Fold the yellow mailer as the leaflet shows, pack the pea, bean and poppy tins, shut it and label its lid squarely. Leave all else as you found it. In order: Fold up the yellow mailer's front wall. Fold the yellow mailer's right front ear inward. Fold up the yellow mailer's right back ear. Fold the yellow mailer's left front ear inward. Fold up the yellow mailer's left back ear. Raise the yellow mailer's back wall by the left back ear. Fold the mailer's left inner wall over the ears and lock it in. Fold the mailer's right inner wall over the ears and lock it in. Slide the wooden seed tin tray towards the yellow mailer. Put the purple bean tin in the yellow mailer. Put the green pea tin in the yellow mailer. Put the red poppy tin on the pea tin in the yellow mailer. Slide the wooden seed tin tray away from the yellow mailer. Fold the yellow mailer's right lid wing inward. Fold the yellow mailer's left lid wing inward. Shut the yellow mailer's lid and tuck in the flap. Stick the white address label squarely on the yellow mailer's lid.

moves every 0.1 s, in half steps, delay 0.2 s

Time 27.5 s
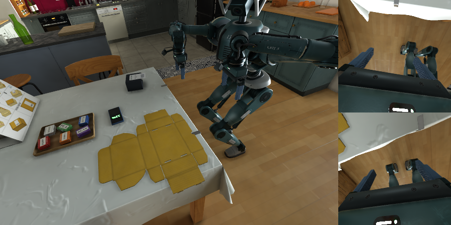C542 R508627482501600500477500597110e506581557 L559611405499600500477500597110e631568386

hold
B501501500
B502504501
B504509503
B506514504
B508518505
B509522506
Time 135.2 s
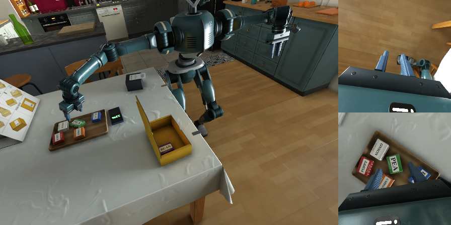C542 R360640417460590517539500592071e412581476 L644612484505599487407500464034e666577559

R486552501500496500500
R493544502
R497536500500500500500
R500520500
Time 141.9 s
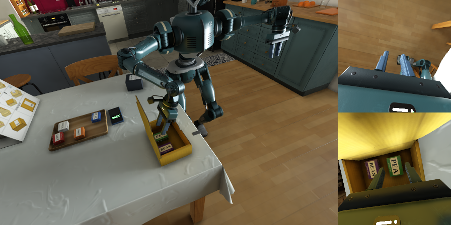C542 R477641387460590483461500592056e441576444 L644612484505599487407500464034e666577559

R464494587e443498545
R460500594500502500503
R460502594500502500500
R458502594501500501504
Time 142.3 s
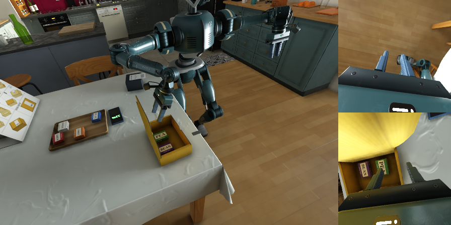C542 R471636403460590483461500592066e428576454 L644612484505599487407500464034e666578559

R454502586
R448500569
R434500540500500503500
R420498514499498504503
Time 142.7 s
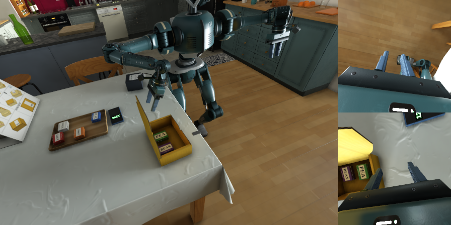C542 R461636423460590482460500592070e415579469 L644612484505599487407500464034e666578559

R409498490497498506500
R401496478498498509500
R401496472499496507500
R401496472497496506504
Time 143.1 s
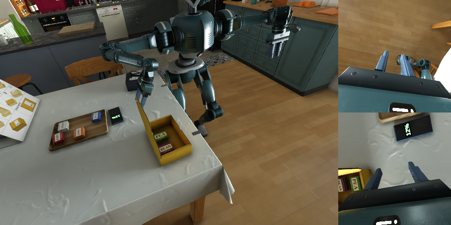C542 R443635424457588480459501591073e408582485 L644612484505599487407500464034e666578559

R400496471496496507500e489514547
R401496472496496507500
R401496472496498507500
R401496472496498507503
